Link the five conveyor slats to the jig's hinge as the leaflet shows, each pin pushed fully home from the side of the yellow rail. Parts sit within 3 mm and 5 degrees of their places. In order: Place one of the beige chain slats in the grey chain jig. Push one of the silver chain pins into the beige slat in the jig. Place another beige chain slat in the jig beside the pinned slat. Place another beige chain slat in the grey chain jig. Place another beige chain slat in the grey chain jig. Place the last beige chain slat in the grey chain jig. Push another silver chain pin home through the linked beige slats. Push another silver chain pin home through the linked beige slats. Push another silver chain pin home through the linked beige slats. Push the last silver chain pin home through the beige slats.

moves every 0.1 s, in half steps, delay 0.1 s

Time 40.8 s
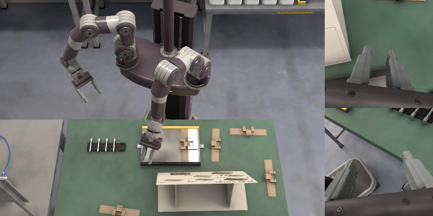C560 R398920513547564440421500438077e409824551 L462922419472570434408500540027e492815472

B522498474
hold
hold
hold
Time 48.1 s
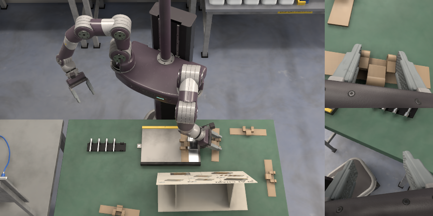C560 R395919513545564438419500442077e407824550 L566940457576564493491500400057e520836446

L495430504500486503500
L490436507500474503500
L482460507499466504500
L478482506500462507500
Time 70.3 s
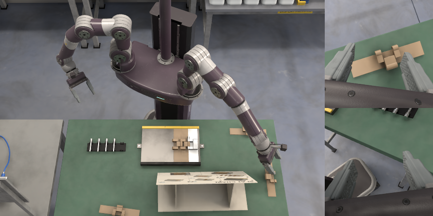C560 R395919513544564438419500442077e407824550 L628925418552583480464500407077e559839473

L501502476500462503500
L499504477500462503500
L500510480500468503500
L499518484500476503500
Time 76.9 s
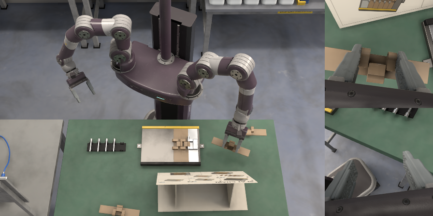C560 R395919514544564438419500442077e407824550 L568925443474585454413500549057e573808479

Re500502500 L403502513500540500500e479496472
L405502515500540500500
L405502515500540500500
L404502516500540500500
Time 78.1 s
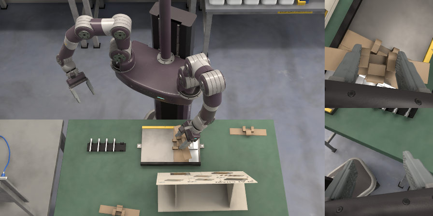C560 R395919513544564438419500442077e407824550 L509927453449585490480499598057e540808459

L418508514499536502500
L435514511499528502500
L465524507499516502500
L489528502497506500500
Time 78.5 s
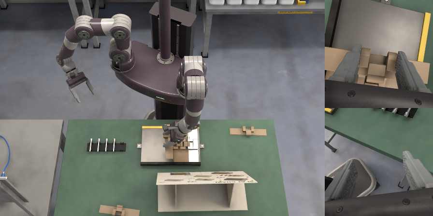C560 R395919513545564438419500442077e407824550 L495931456447585501500499600057e527812455

L500518500
hold
hold
hold
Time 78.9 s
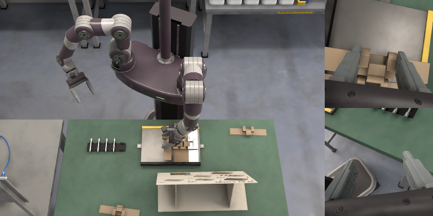C560 R395919513545564438419500442077e407824550 L495933456447585500500500600057e526814454

hold
hold
L503498500
L503500500
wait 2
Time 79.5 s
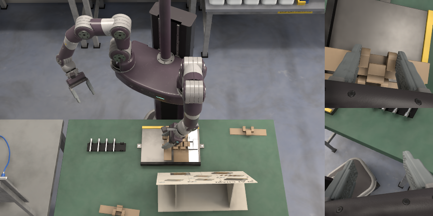C560 R395919513545564438419500442077e407824550 L495933456447585500500500600057e526815454

L500498500
L500500500
L499506502
L499510502
L498510503
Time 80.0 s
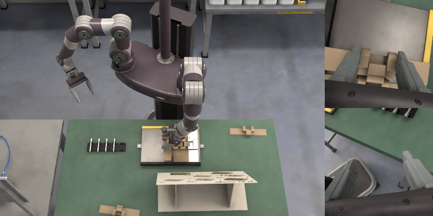C560 R395919513545564438419500442077e407824550 L495934456447585500500500600057e526816453

L498510503
L499508502
L499508502
L499510502
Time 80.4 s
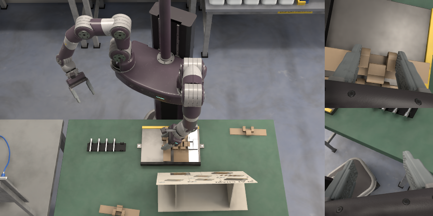C560 R395919513545564438419500442077e407824550 L494937456447585501500500600057e525818452

L500510500
L501506498
L501504498
L501500498
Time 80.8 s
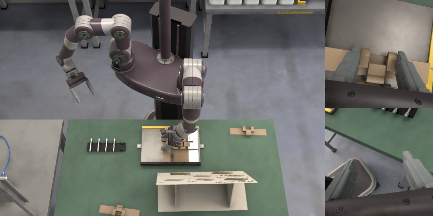C560 R395919513545564438419500442077e407824550 L494938456447585500500500600057e525820451

L500498497
hold
L501498496
hold
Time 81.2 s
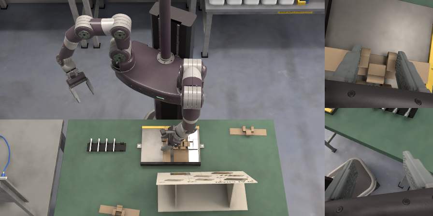C560 R395919514545564438419500442077e407824550 L494938455447585501500499600057e525820451

L500498500500500500500
hold
hold
hold
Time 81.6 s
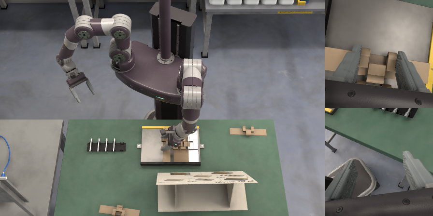C560 R395919513545564438419500442077e407824550 L494938456448585501500499600057e525820451

L503500500
hold
L500500500499500502500
L500502500
L502506501
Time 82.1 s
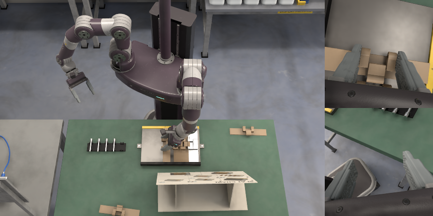C560 R395919513545564438419500442077e407824550 L494939456447585501501500600057e525821450

L503508500
L504504501
L507500500
L512500501500500500500
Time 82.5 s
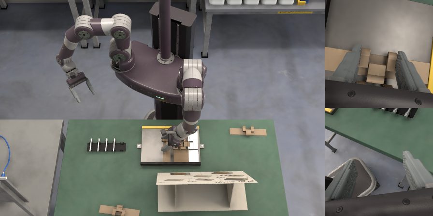C560 R395919514545564438419500442077e407824550 L494940456447585500501500600057e526822450

L513500502
L513500502
L512498501
L512498501
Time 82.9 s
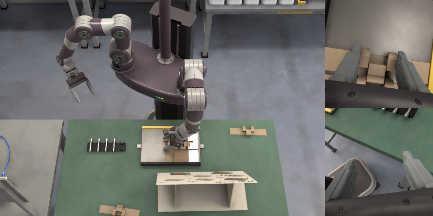C560 R395919513545564438419500442077e407824550 L497940456447585500501500600057e529822450

L512500501
hold
hold
hold
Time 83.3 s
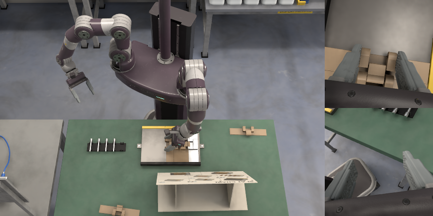C560 R395919513545564438419500442077e407824550 L498940456447585500501500600057e530822450

L503498502501500498520
L502498501
hold
hold
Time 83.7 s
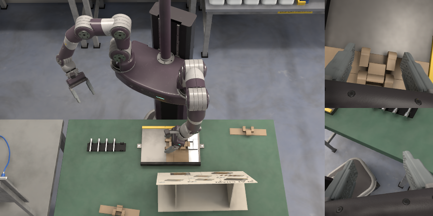C560 R395919513545564438419500442077e407824550 L498940456447585501501500600077e530822450

hold
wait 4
Re509506502 L500486503
L500472500
L494450495500496500500
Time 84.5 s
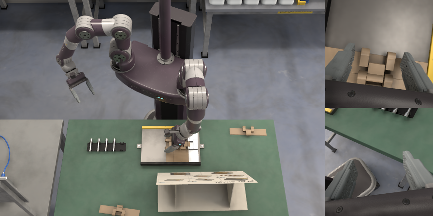C560 R395919513545564438419500442077e408825550 L498937456447585500500500600077e530819452

L485436487500488497500
L472450474500478493500
L458470462502470491500
L453484456503466490500
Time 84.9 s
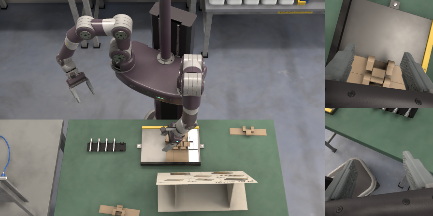C560 R395919514545564438419500442077e408825550 L492927450452587493485500599077e521807460

L454490454503466490500
L454492454502466491500
L454490454502464491500
L454490451503464492500
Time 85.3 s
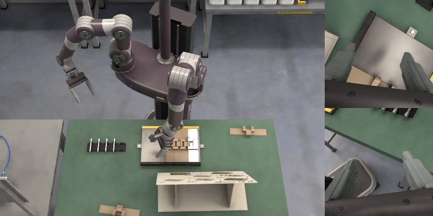C560 R395919513544564438419500442077e408825550 L482925440462591484460500592077e510805464

L453492448502464494500
L452492440501464496500
L451494434500464500500
L452496427498464503500
